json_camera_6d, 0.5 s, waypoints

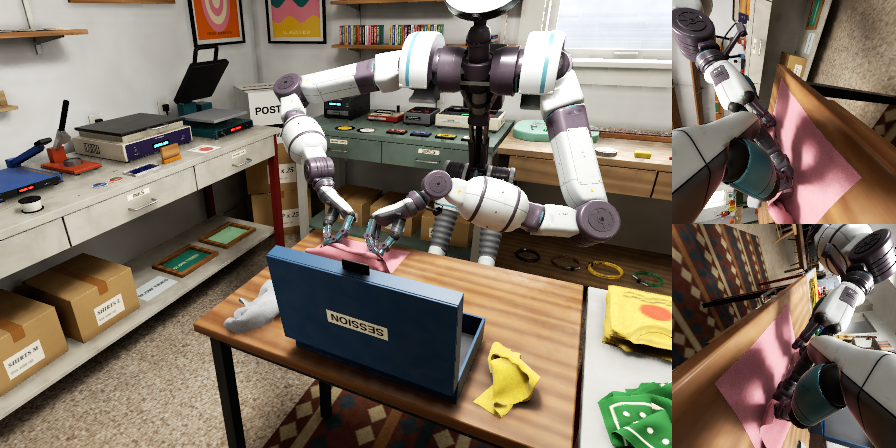R -14 56 1372, -31 90 -29, 89 17 -42, 0, tips 20 47 154, 31 63 155, 6 58 154. L 123 80 1309, -31 91 -29, 89 17 -43, 0, tips 22 -54 152, 30 -66 155, 6 -60 154. Base. Camera 1456, -2 -91 -42
{"right": {"position": [-0.014, 0.056, 1.372], "rotation": [0.331, 0.389, 0.860, 0.891, 0.171, -0.421], "gripper": 0.000, "thumb": [0.020, 0.047, 0.154], "index": [0.031, 0.063, 0.155], "middle": [0.006, 0.058, 0.154]}, "left": {"position": [0.123, 0.080, 1.309], "rotation": [0.343, 0.389, 0.855, 0.887, 0.165, -0.431], "gripper": 0.000, "thumb": [0.022, -0.054, 0.152], "index": [0.030, -0.066, 0.155], "middle": [0.006, -0.060, 0.154]}, "base": [0.000, 0.000, 0.000]}

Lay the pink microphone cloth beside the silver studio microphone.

{"right": {"position": [-0.009, 0.049, 1.383], "rotation": [0.337, 0.390, 0.857, 0.887, 0.175, -0.428], "gripper": 0.000, "thumb": [0.023, 0.071, 0.146], "index": [0.029, 0.048, 0.149], "middle": [0.006, 0.055, 0.152]}, "left": {"position": [0.135, 0.071, 1.323], "rotation": [0.343, 0.389, 0.855, 0.887, 0.166, -0.431], "gripper": 0.000, "thumb": [0.024, -0.076, 0.143], "index": [0.029, -0.049, 0.148], "middle": [0.006, -0.054, 0.150]}, "base": [0.000, 0.000, 0.000]}
